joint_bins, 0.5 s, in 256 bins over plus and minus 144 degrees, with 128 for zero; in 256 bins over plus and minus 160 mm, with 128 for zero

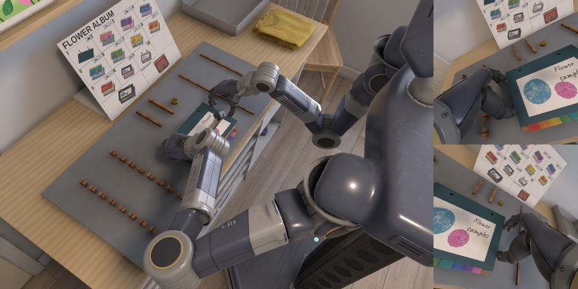R joints -2 14 -17 111 -9 -88 27, 477 -112 85, 2 8 -100, 99 -14 1, 56, tips 13 12 124, 23 83 125, 7 84 125, -10 40 65, -21 39 59. L joints 46 74 -107 110 33 -62 89, 481 104 81, 1 -21 -98, -100 -9 1, 60, tips 15 -10 124, 24 -85 125, 7 -85 125, -10 -40 66, -21 -39 60. Torso joints 601. Base. Camera 161 547 941, 24 -51 -83, -85 -53 7

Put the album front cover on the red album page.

128 128 128 128 128 128 128 153 128 128 128 128 128 128 128 128 128 128 128 128 128 128 128 128 128 128 128 128 128 128 160 128 128 128 127 129 128 128 128 128 128 128 128 128 128 128 128 128 128 128
